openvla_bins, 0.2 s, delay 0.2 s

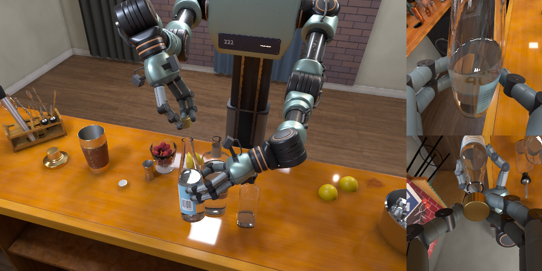R -45 -36 700, 39 90 19, 40 -36 84, 25, tips 0 -20 145, 12 22 146, -12 21 147. L -20 120 759, -91 39 16, 1 -35 94, 51, tips 0 34 145, 12 -34 147, -12 -33 146. Camera 815, 1 -79 -61

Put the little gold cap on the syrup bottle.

127 134 131 124 131 122 21 128 128 128 128 128 128 128 128 128 128 128 128 128 128 128 73 128 128 128 128 128 128 128 128 128
